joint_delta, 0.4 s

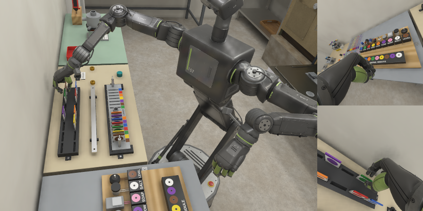R joints 104 66 -123 89 -120 51 -111, 545 -466 84, -1 0 -100, 86 -51 -1, 18, tips 15 30 125, 24 63 126, 6 63 125, -10 41 66, -21 39 60. L joints 72 96 -62 132 -106 66 -139, 383 362 206, 1 0 -100, -100 0 -1, 0, tips 15 -42 124, 24 -50 125, 6 -50 125, -10 -42 60, -22 -40 55. Torso joints 446. Base. Camera 920 558 947, -53 -51 -67, -75 66 9

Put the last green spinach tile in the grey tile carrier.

R468504524494486485499501t500500500m500501500r500500500l501500500 L500500501500501500500500t500498499i499501500m500501499r500500500l500500500 B500500500
